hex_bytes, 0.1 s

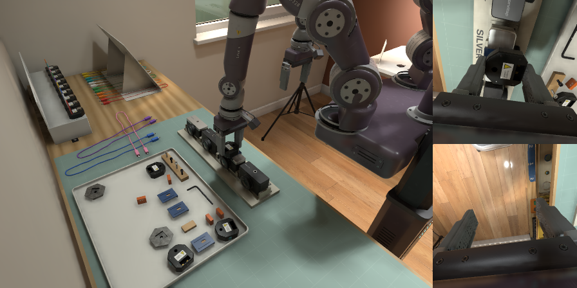R 281 437 916, 0 100 0, -82 0 -57, 94. L 44 555 691, 0 100 0, -82 0 -57, 58. Base. Camera 657, 0 62 79, 100 0 0

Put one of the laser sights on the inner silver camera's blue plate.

80080080080080080000080580A8198008008007CD800800800
